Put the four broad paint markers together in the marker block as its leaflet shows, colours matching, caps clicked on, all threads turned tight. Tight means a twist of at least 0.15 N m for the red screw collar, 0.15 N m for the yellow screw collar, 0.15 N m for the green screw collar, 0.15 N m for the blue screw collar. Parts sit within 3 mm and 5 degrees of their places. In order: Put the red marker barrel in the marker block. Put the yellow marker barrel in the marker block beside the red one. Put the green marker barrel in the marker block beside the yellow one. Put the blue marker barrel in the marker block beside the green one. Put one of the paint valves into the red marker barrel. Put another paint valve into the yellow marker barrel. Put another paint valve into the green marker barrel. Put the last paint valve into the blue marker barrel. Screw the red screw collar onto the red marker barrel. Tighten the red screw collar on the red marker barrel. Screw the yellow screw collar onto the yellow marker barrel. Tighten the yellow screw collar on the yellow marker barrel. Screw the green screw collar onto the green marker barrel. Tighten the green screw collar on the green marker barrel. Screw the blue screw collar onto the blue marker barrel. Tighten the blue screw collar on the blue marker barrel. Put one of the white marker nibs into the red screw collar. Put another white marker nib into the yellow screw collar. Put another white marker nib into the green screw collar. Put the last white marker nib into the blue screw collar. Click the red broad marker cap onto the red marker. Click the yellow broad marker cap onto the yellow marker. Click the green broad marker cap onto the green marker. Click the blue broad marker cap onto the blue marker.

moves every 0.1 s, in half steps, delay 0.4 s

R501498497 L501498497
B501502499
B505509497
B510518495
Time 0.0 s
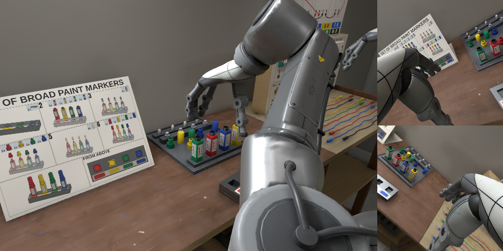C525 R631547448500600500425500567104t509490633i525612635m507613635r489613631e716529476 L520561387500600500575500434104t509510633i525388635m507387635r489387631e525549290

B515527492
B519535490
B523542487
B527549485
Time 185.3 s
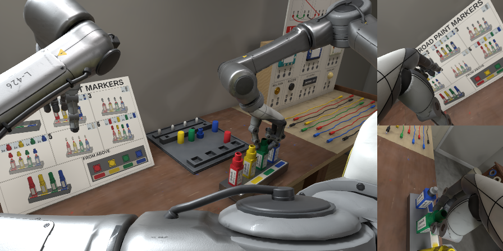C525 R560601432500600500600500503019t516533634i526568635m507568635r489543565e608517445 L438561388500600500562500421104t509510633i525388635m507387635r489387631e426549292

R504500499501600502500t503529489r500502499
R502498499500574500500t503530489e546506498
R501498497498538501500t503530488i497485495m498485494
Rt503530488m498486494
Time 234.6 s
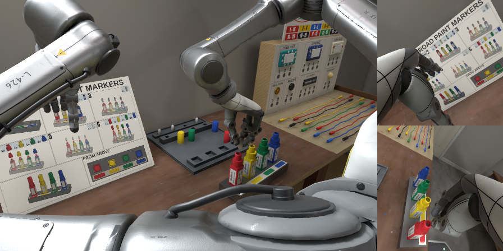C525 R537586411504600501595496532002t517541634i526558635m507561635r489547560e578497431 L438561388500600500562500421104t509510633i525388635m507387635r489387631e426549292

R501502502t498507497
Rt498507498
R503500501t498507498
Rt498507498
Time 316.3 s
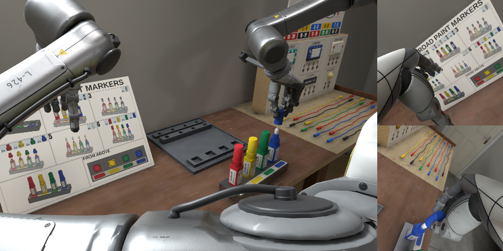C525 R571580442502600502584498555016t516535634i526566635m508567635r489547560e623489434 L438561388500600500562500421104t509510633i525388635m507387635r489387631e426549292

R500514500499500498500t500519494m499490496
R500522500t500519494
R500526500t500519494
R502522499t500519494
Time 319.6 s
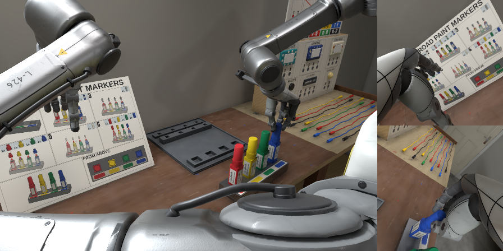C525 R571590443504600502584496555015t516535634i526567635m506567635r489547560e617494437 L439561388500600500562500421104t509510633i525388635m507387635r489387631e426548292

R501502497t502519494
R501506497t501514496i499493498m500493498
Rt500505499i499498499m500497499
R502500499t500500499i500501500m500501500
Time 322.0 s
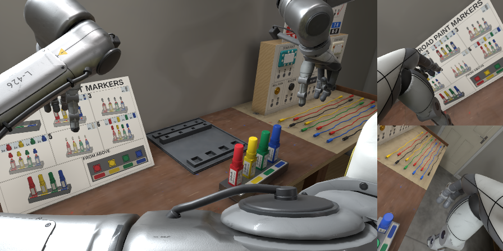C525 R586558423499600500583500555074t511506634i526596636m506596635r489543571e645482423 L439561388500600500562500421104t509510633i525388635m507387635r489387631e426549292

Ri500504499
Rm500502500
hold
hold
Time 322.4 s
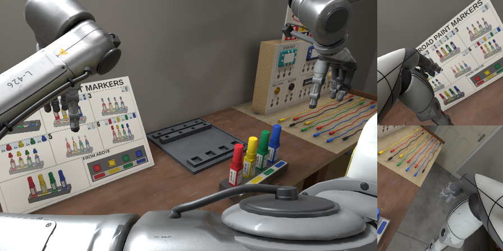C525 R589559419500600500584500555102t509492634i526610636m506610636r489543571e646483423 L438561388500600500562500421104t509510633i525388635m507387635r489387631e426549292

hold
hold
hold
hold
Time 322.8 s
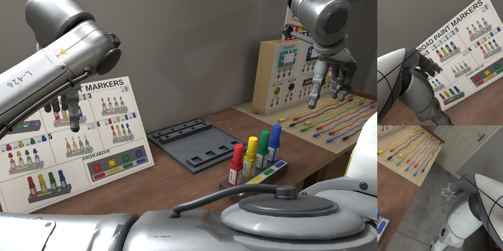C525 R589559419500600500584500555104t509490633i526613635m506613636r489543571e646483423 L439561388500600500562500421104t509510633i525388635m507387635r489387631e426549292

hold
hold
hold
hold
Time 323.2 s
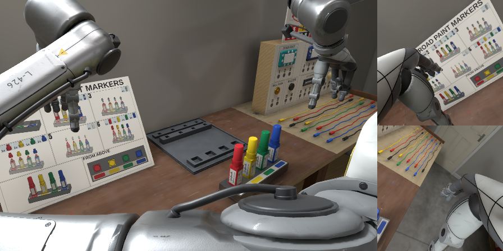C525 R589559419500600500584500555104t509490633i526613635m506613636r489543571e646483423 L439561388500600500562500421104t509510633i525388635m507387635r489387631e426549292

hold
hold
hold
hold
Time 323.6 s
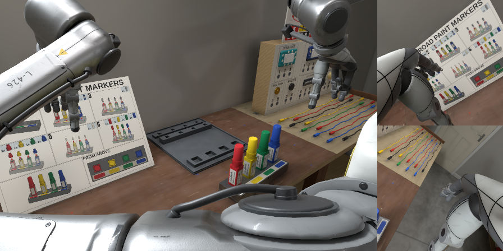C525 R589559419500600500584500555104t509490633i526613635m506613636r489543571e646483423 L439561388500600500562500421104t509510633i525388635m507387635r489387631e426549292

done
